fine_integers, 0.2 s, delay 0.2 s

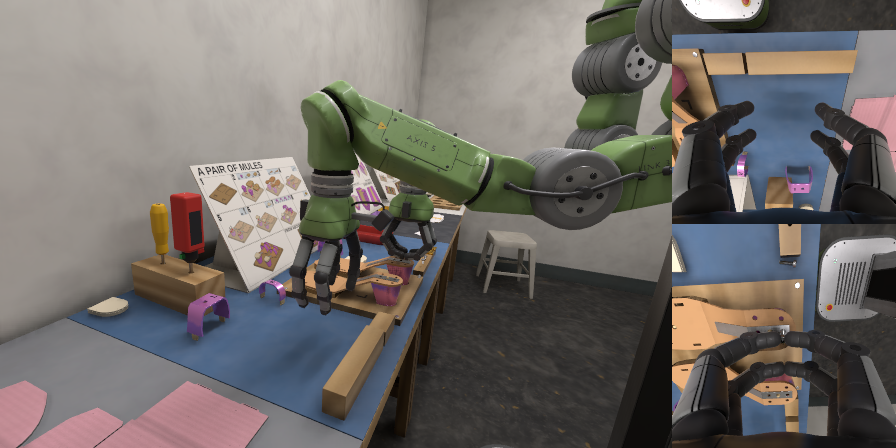R 434 32 81, 0 1 -100, -100 2 0, 3, tips 19 -10 131, 18 9 131, -18 7 130, -18 -7 130. L 488 324 114, 0 -1 -100, 4 100 -1, 68, tips 19 42 147, 18 -42 147, -18 -42 146, -18 42 147. Base. Camera 286 757 347, 39 -88 -26, -91 -42 4
43360,3230,8055,-21874,22400,134,283,1873,-1014,13101,1842,869,13107,-1842,667,12987,-1842,-670,12980,48793,32390,11409,610,31369,-97,6750,1863,4194,14675,1842,-4156,14684,-1842,-4182,14635,-1842,4157,14658,0,0,0

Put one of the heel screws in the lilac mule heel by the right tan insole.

43347,3208,7715,-21863,22397,141,0,1871,-735,12952,1742,382,12841,-1842,507,12887,-1842,-482,12898,48798,32384,11410,609,31360,-88,6762,1863,4174,14675,1842,-4193,14685,-1842,-4187,14659,-1842,4165,14662,8,7,1
